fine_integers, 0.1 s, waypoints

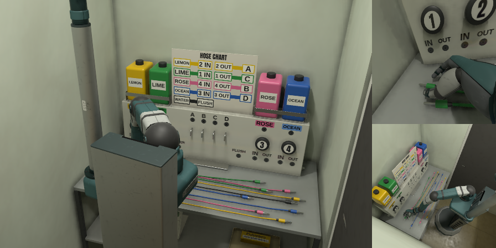R 525 507 30, 3 80 -60, 100 -4 0, 23, tips 15 20 125, 15 73 126, 6 44 74. Base. Camera -812 -524 1072, 80 40 -45, 45 -89 1
52506,50731,2972,-17068,-16404,-8459,2312,1531,2029,12487,1486,7320,12572,638,4363,7393,0,0,0

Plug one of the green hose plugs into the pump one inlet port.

52522,50752,1628,-17123,-16430,-8470,1577,1531,2618,12486,1487,6685,12571,638,4362,7356,0,0,-6
